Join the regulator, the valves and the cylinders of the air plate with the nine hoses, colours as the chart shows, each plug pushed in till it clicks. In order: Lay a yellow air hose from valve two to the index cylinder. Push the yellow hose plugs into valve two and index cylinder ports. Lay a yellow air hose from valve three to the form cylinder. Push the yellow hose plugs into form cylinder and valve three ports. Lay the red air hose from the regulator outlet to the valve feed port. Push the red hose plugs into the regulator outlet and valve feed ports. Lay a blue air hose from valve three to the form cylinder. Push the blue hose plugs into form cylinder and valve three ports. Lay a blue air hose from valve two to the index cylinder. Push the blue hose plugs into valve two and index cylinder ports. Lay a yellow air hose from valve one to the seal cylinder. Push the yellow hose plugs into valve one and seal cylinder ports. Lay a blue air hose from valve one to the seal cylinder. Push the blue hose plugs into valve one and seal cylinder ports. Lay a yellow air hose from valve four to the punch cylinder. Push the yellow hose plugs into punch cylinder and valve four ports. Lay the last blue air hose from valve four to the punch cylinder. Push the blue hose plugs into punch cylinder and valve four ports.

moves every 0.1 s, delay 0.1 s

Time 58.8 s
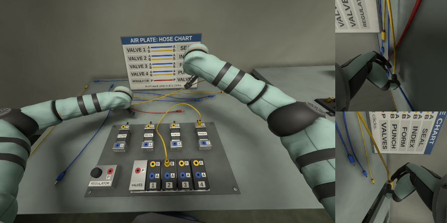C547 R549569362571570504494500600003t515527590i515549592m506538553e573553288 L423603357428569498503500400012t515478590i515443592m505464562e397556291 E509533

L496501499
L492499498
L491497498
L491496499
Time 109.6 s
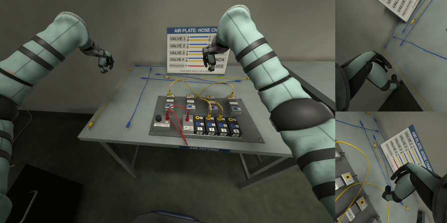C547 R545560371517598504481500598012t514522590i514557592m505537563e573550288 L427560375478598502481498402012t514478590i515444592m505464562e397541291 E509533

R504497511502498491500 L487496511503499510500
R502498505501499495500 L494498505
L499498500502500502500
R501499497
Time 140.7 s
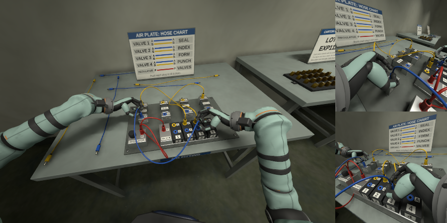C546 R526586312420559485479496598002t515528590i515550592m506536562e583615247 L470587331577559474466503406005t515475590i515450592m506463562e378569267 E509533

Rt500502500i500495500 Li501505500
Rt500503500i501495500 Li500501500
Rt500499500i500499500 Lt500497499i500502498
Rt500503498i501496497 Lt500494499i501504497m500500498
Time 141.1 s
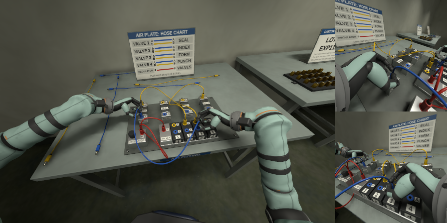C546 R526586312420559485479496598000t515530591i516545592m506536562e583615247 L470587331577558474466503406004t515475590i516455592m506463562e378569266 E509533

Rt500507497i501493496m500500498 Lt500492498i501507496m500500497
Rt501509496i502492495m500500497 Lt500495499i501505498
Lt500496499i501504499m500500497
Rt500506497i500494496m500500497 Lt500497499i500503499
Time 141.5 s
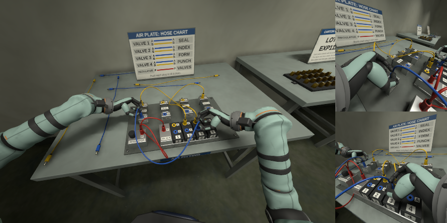C546 R526586312420559485479496598000t515530590i517544592m506536560e583615247 L470587331577558474466503406000t515473590i516456591m506463559e378569267 E509533

Rt500503498i498497498 Lt500495498i500504498m500500497
Rm500500497 Lt500494498i501505497
Ri500496498 Lt500493498i501506497m500500498
Rm500500498 Lt500492497i501507496m500500498
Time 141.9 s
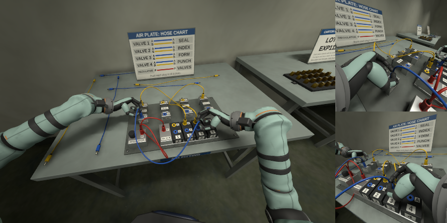C546 R526586312420559485479496598000t514530590i516544592m506536557e583615247 L470587331577558474466503406000t515473590i516457592m506463556e378569267 E509533

Rm500501498 Lt501491496i502508495m500500498
Rt501505499 Lm500500498
R502500501t501506498i501495497 L501500498m500499498
R503502502i501494497m500500499 L502502497
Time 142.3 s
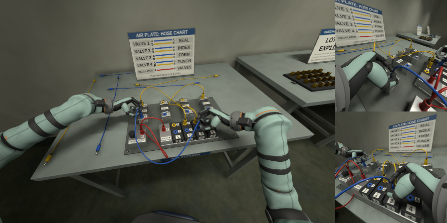C546 R527586313420559485479496598000t514530590i516544592m506537554e583615247 L470587331577558474466503406000t515472591i516457592m506463553e378569267 E509533

R503505501t501507497i501493496e495503497 L502505498
R502507501t501508497m500500499 L502507500
R501508502t501508497i502492496 L501509500
R500510502 L501511501
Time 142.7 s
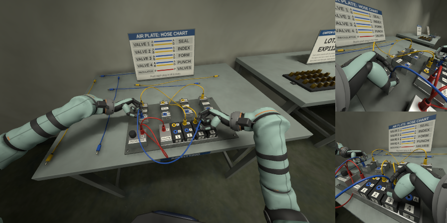C546 R527588314420558486479496598000t515530590i516544591m506537554e582615248 L470588332577558475466504406001t516473590i516457591m506462552e378570268 E509533

R500512503 L502513502
R501514503 L502515502
R501515503 L502516501
R502514503 L502514501
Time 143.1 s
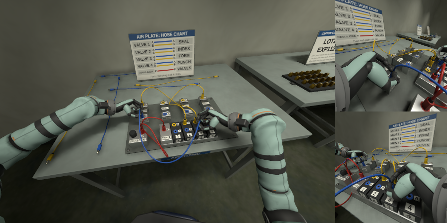C546 R527589315420558486479495598000t516531589i516543590m506537553e582616248 L471590333577558475466504406001t518473590i516457589m506462552e379572269 E509533

L502514500
hold
L502514501
hold
hold
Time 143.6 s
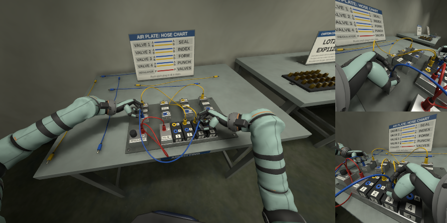C546 R527590316420559486479495598000t516531589i516544590m506537553e582616248 L471590334577558475466505406000t518472589i516457589m506462552e380573270 E509533

hold
R503512504i501493497 L502513500i501508499
R503505504t499506499i501495498 L502507500t497492498i501506500m500501501
R503498503t499501500i500501500m500499504 L502501500t496497500i499499502m500501504
R502497503t498496501i498508501m500500505 L503500500t496502500i498492502m500501506
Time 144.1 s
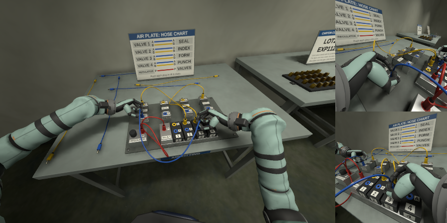C546 R527589315421559486479496598000t517530589i517544591m506537553e582616248 L471589333577559475466504406000t519472590i517457589m506463553e379572269 E509533

R503496501t498495501i498510501m499500505e497499501 L501499500t496503500i498489502m500502507
R509490499m499500505 L492496502t496503500i498488502m499500506
R516482499i499507501m500500504 L483489504t496502501i499495501
R519471500500500500500i499502500m500500502 L479477504
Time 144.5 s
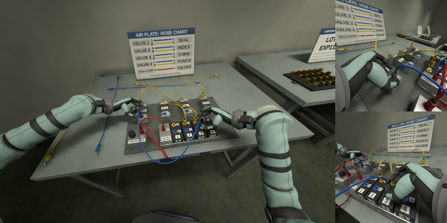C546 R530586314420559485479496598007t515525590i515553592m505537560e583614247 L468588332577559474466503406008t515475590i515446591m505464561e378570266 E509533

R520463504500500498500t499498500i499503500m500500502e523473520 L479467504t499503500i499498500m500500501
R516465514501500492500t500497500m500500501e519466529 L478464507500499505500t500502500
R510472523502501487500e513462534 L476467510501497510500
R505482528502502484500e506464532 L476477512501495513500
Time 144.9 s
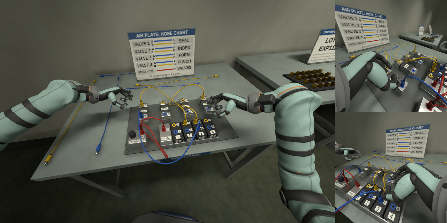C546 R537572319426565486479497598011t514523590i514556592m505537562e593603256 L458575336574563476467502406011t514477590i514444592m505464562e375562265 E509533

R501488529503502483500e500467528 L478487512501495516500
R499491528503502482500e495470526 L480492512502495517500
R500493528503502482500e491471525 L481492512502494517500
R500493528503502482500e488472523 L481492511502494517500
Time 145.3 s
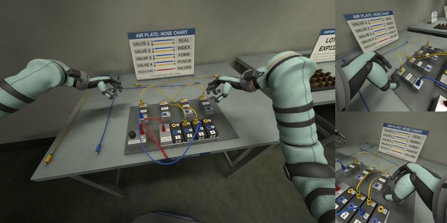C546 R538567332445583490481499598012t515522591i514557592m505537562e595587269 L448570341559579482475497403011t514478590i514443592m505464562e375550266 E509533

R499493528503502482500 L481492511502495517500
R498493527503502482500 L480493511502495517500
R498493528503502482500 L481493512502494517500
R499493528503501482500 L481493512501494517500
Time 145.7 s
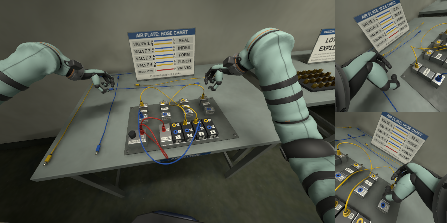C546 R539565345469595494484501599012t515522591i514557592m505537562e589574279 L438567347539591489484495401011t514478590i514443592m505464562e377544268 E509533

R499494528503501482500 L482492511501495517500
R499494528504502482500 L482492511502495517500
R499494528504502482500 L481493512502494517500
R498494528503502482500 L481493512502494517500
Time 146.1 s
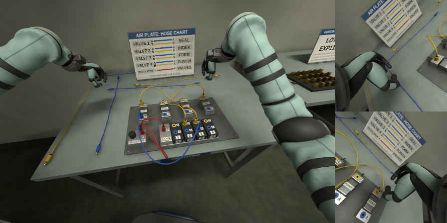C546 R539562358495600498486501599012t515522591i514557592m505537562e581562285 L429564353515599493494494400011t514478590i514443592m505464562e380541273 E509533

R498494527503501483500 L482493511502495517500
R498495526503501483500 L482493511502495517500
R499496524503501484500 L482493512502495517500
R499497518503501488500 L483493511502495516500
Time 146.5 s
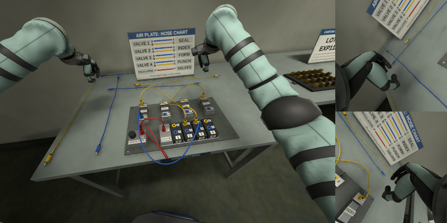C546 R540560371521598501489502599012t515522591i514557592m505537562e568550289 L419562359491599496503496400011t514478590i514443592m505464562e384540278 E509533

R499497512503500491500 L486494509502495515500
R500499506 L489495507501496512500
R501499500501500498500 L492496505501498508500
L496497502501499505500
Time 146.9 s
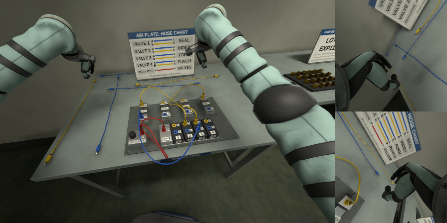C546 R540559376531595503490500599012t515522591i514557592m505537562e560543290 L412560363472596496510499401011t514478590i514443592m505464562e388539282 E509533

hold
hold
hold
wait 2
R501500497
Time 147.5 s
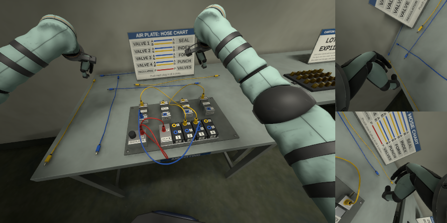C546 R540559376532595503490500599012t515522591i514557592m505537562e560543290 L411560364469595497511500401011t514478590i514443592m505464562e388539282 E509533

R502500497 L502498498
hold
R501499497
hold
hold
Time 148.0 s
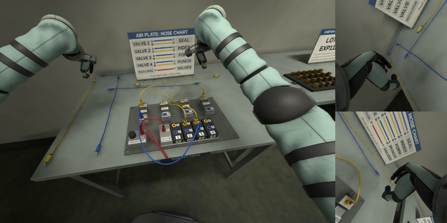C546 R540559376532595503490500599012t515522591i514557592m505537562e560544290 L411560364469595497511500401011t514478590i514443592m505464562e388539282 E509533

B503501500
B513503499
B526506498
B538509497
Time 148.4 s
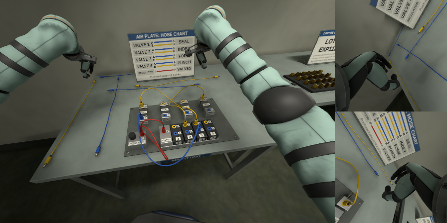C546 R540558376532595504490499599012t515522591i514557592m505537562e560544291 L411559365469595497511501401011t514478590i514443592m505464562e388540283 E509533

B546512497
B550513497
B548512497
B541510497
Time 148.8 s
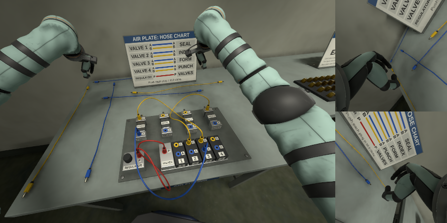C547 R540560376532595503490501599012t515522591i514557592m505537562e560543286 L411560364469595496511499401011t514478590i514443592m505464562e389540279 E509533

B531508498
B519504499
hold
hold
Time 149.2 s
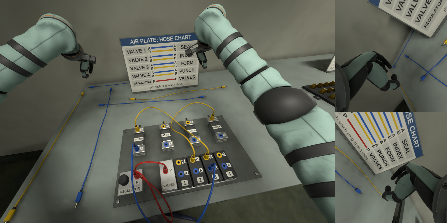C547 R540559375532595503490500599012t515522591i514557592m505537562e561544288 L412560363469595496511500401011t514478590i514443592m505464562e388539280 E509533

hold
hold
hold
hold
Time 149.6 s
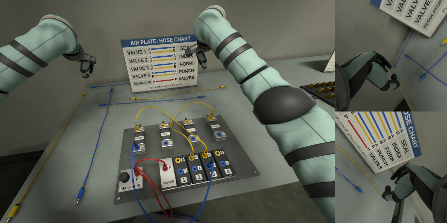C546 R540559376532595503490500599012t515522591i514557592m505537562e561544290 L411560364469595497511500401011t514478590i514443592m505464562e388539283 E509533

hold
hold
L501497497
hold
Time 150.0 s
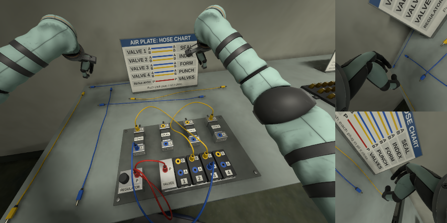C546 R540559376532595503490500599012t515522591i514557592m505537562e561544290 L411560364469595497511500401011t514478590i514443592m505464562e388539282 E509533

R502502498500500499500 L500501499500500501500
R503509498501500495500 L499508499499500505500
R505516498501500491500 L498515498499500509500
R507523498501500488500 L497522498499500513500
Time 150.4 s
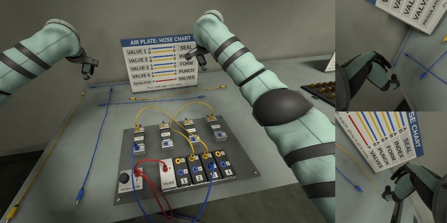C546 R541562376537593504490500599012t515522591i514557592m505537562e561545290 L411563364464593496511500401011t514478590i514443592m505464562e388540283 E509533

R507528498502500486500 L496527498499500515500
R508531498502500484500 L495529498498500516500
R509532498502500483500 L494531497498500517500
R508534498502500483500 L495533497498501517500
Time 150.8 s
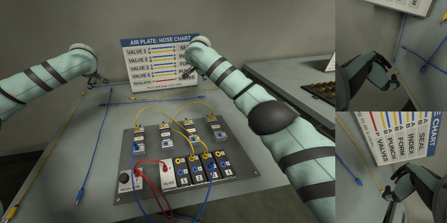C546 R544575376556582506490500599012t515522591i514557592m505537562e562554289 L408575363444583494511500401011t514478590i514443592m505464562e389545284 E509533

R508535499502500486500 L495534498499501515500
R506536498501500490500 L497535498499500510500
R504533498500500494500 L499533498499500506500
R502526498 L500527498500500503500
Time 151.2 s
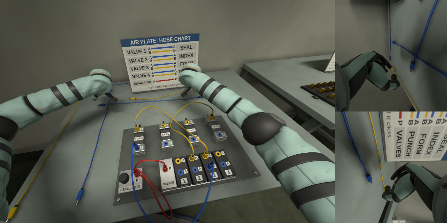C546 R547591376571570507490500599012t515522591i514557592m505537562e561562288 L405591363429570492510500401011t514478590i514443592m505464562e390552285 E509533

R501517498 L500517498
R501507497 L501507498
R501501497
hold
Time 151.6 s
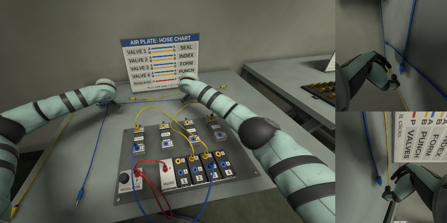C546 R548597376572569507490500599012t515522591i514557592m505537562e560566287 L405598363428569492510500401011t514478590i514443592m505464562e391556286 E509533

L501497499
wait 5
R500497498 L500497498
hold
R501498498
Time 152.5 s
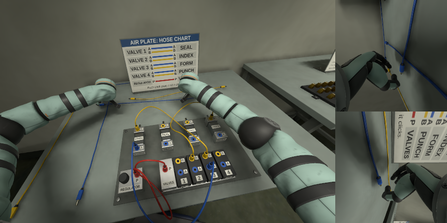C546 R547597376572569507490500599012t515522591i514557592m505537562e560566288 L405597363428569493510500401011t514478590i514443592m505464562e391556286 E509533

L501498499
hold
R501500498500499500500 L501499499
R502504498500496500500 L500504500500498500500
R503508498500494500500 L500508501500496500500
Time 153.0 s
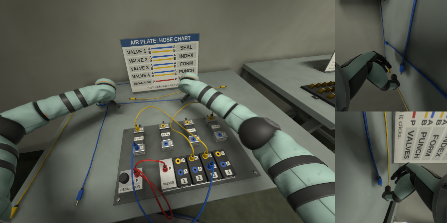C546 R547598376571569508488500599012t515522591i514557592m505537562e560566288 L405598363428569492511500401011t514478590i514443592m505464562e391556286 E509533

R503510499501495500500e508503499 L500510502500496500500
R502511498501497500500 L501510501
R501509498500498500500 L500509499500499500500
R501506498 L500507499
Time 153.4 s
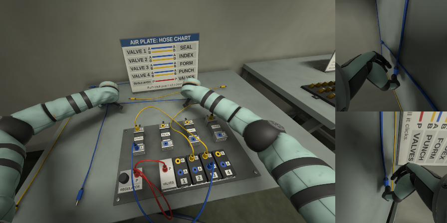C546 R548603376571569513482500598012t515522591i514557592m505537562e564568287 L404603364429569489515500401011t514478590i514443592m505464562e393559287 E509533

R501504498 L501504499
R501502498 L501501498
R501500498 L501499498
hold
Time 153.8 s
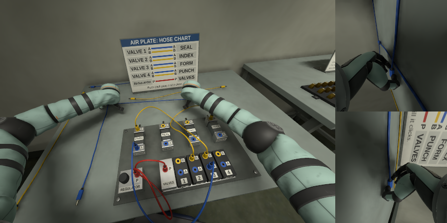C546 R548605376571569514481500598012t515522590i514557592m505537562e564570286 L404605364429570489516500401011t514477590i514443592m505464562e393560287 E509533

hold
Rt500504500i501495500 Lt501496500i501505500
Rt500505500 Lt501495500
Ri500495500 Li501505500
Ri500495500 Li500505500
Ri500495500 Li500505500
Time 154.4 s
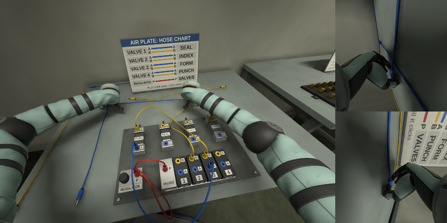C546 R548605376571569514481500598006t514526590i515552592m505537562e564570287 L404605364429570489516500401005t515474590i515447592m505464562e393560288 E509533

Rt500501500i501495500 Lt500499500i500505500
Rt501501499i501496498 Lt500499499i501503498
Rt501507496i502492495m500500497 Lt501494496i502507495m500500498
Rt501512493i502489492 Lt501489494i502511493m500500497
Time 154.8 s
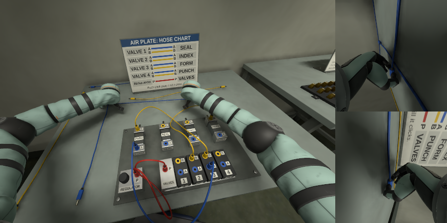C546 R548605376571569514481500598004t515527591i515549592m505537562e564570287 L404605364429570489516500401003t515473590i515450592m505464562e393560288 E509533

Rt501510495i502490494 Lt501489494
Rt501511494i501489493m500500497 Lt501488494i502512494m500500497
Lt501492497i502508497
Rt502513494i500487493m500500497 Lt500495498i500506497m500500497
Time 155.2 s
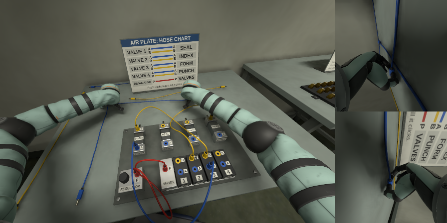C546 R548605377571569514481500598002t514528589i518548591m505537559e564570287 L404605364429569489516500401002t515472589i516451591m505464559e393561288 E509533

Rt502511496i502490495m500500497 Lt501493497i498507496
Rt502507497i501494497 Lt501491496i500509495m500500497
Rt502508497i502493497m500500498 Lt502492496i502508496
R501493499t501506497i501494497m500500498 L500493499t502491496m500500498
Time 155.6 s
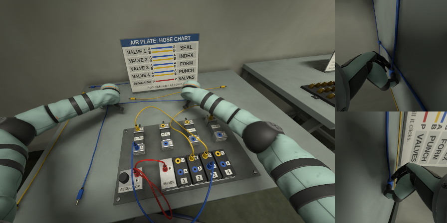C546 R548605376571569514481500598003t515527590i515548592m505537555e564570287 L404605364429570489516500401003t514473590i515451591m505464556e393561288 E509533

R501482498t501507497i501493497m500501498 L500482499t502490495i502510495m500499498
R502470497500500502500t501506498i500494497 L503470497501500499500t501493498i501507497e499486501
R503461494498500505500 L509461493501500496500t501495498i500505497
R504456491496499509500 L514456489500501491500
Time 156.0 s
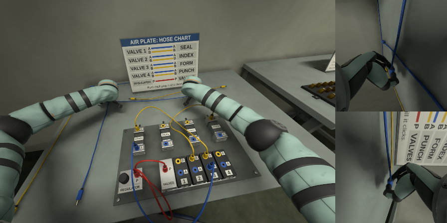C546 R548598376570570514481500598003t515527590i515548592m505538553e566567287 L405599363430570489515500401003t515473590i516452592m505463553e393557287 E509533

R506455489495498513500t501507497 L520455486500501486500t500493497i500507496
R507455488495498516500t501508496i502492495 L524455484501501483500t500492496i501508496
R507457487494498517500t501510495i502491494e515481500 L526456483501501483500t501490495i502509495
R507458487494497517500t501511495i502489494 L526456482501501482500t501489495i502510494
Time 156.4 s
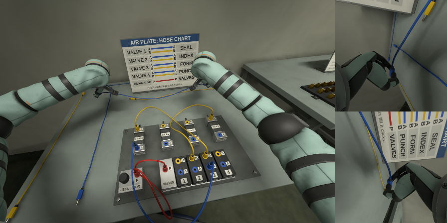C546 R550580372556582510478503598003t515527590i515548592m505538553e573561287 L413581358444582491513498401003t515473590i515452591m505463553e389548285 E509533

R507457487494498516500t501512494i502488493 L525456482501501482500t501488494i502512493
R507457487494498516500t501514493i502487492 L526456482501502482500t501487494
R507458488494498517500 L526456482500502481500t501486493i502513492
R507460488494498516500 L525458483500501482500i501513492
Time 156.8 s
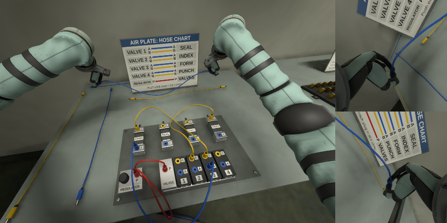C546 R552562367533594504474505596003t515527590i516548592m505538553e578552287 L424563351467594494510497401002t515472590i517452592m505463553e387539282 E509533

R508462488494498515500t502512494i501488493 L524460484501501483500
R507467489495498513500t502511494i501489493 L520465486501501485500
R504474492496498510500t502506497i500493496m500500499 L515473489500501489500
R503483494498499506500t501506497i501494496 L510483493500500493500t503487494i503513493
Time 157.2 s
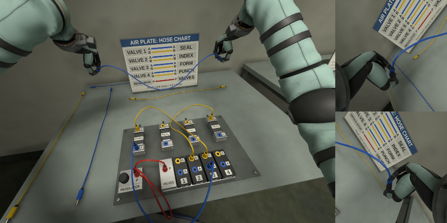C546 R553546363511599496469507595003t515527590i515548592m505538553e579543287 L435546345491599495507496400002t514472590i515451592m505463553e387532280 E509533

R502492496499500503500 L505492496t502492496i502509495
Ri501494497 L502497498500500499500t501494497i501507496
hold
hold
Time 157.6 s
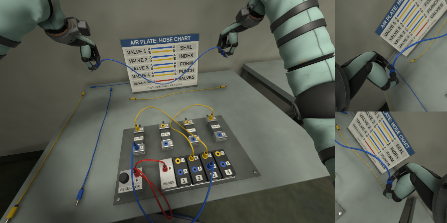C546 R554542361505600494468507594003t516527590i515548592m505538552e579540287 L438542343497600495507495400003t515472590i515452592m505463553e388530280 E509533

hold
hold
hold
hold
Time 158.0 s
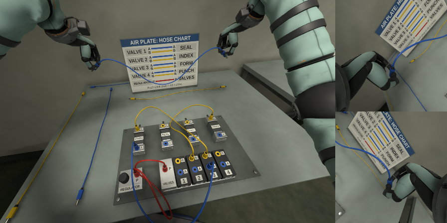C546 R554542361505600494468507594003t516527590i515548592m505538552e579540287 L438542343498600495507495400003t515473590i515452592m505463553e388531280 E509533

hold
B496498504
B487492512
B476485521
B466479530
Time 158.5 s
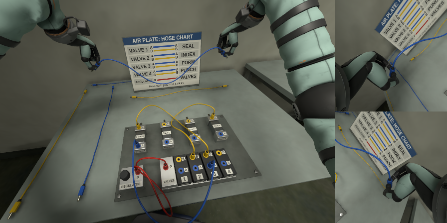C547 R554543361505600493468508594003t516527590i515548592m505538552e580539285 L438543342498600494507495400003t515473590i515452592m505463553e388530280 E509533

B458474537
B452470543
B448468547
B447466549
